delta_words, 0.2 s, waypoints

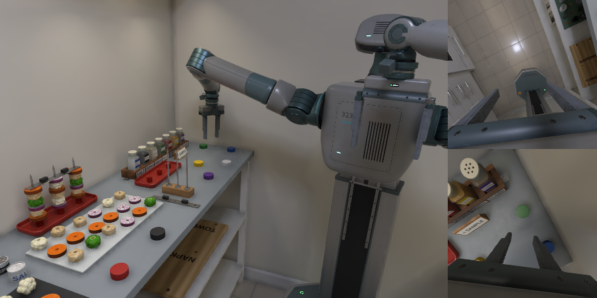R -58 475 1594, -1 100 0, 86 1 50, 58. L 395 233 718, 0 100 0, -80 0 60, 128. Base. Camera 563, 1 32 95, 100 -2 0

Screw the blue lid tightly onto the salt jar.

R right 71 down 23 away 3 cw 15 L right 1 B500500500
